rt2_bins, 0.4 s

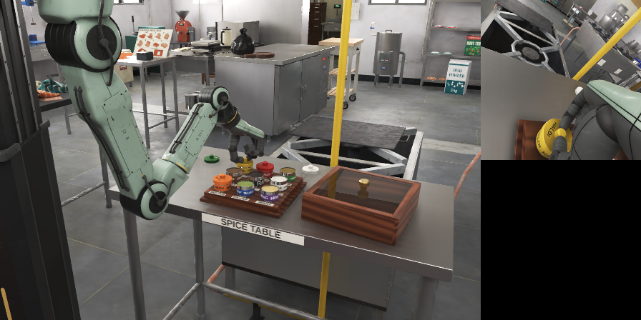R 438 366 63, 0 0 -100, 87 49 1, 3, tips 22 39 129, 24 70 130, 8 52 85, -13 49 76. Base. Camera 331 -898 558, 7 93 -36, 100 -7 0

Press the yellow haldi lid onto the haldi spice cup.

0 129 128 119 128 128 128 251 128 128 128 128 128 128 128 128 128 128 128 128 128 128 128
